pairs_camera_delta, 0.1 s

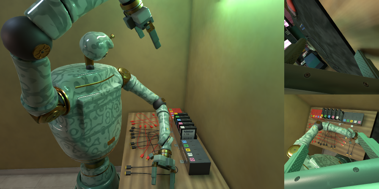R 25 -206 593, 41 56 72, 47 55 -69, 110. L 98 420 742, -14 81 -57, 77 45 45, 109. Base. Camera 700, -2 -94 -34

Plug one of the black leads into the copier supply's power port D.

R: position x=+1 y=+1 z=+0 | L: position x=-6 y=+10 z=+14 rotation rx=+4.3 ry=-1.6 rz=+2.8 grip=+1 | base forward=+0 left=+0 turn_left=-0.1
